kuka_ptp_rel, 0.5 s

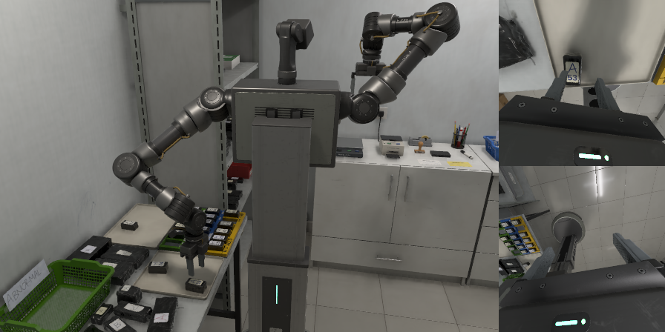R joints -17 137 55 132 -73 50 170, 339 -307 1389, 0 0 -100, 0 -100 0, 110. L joints -44 49 -88 114 65 -42 -77, -157 298 833, 0 0 -100, 94 -34 0, 52. Torso joints 905. Base. Camera -1336 -98 1729, 91 15 -37, 16 -99 -1

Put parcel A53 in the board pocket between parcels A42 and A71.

R: PTP_REL {A1 -0.03, A2 -0.09, A3 0.04, A4 0.21, A5 0.09, A6 -0.10, A7 0.20}
L: PTP_REL {A1 0.56, A2 -1.14, A3 -1.49, A4 -4.37, A5 -1.04, A6 1.59, A7 11.72}
SET_torso({t1 0.9})
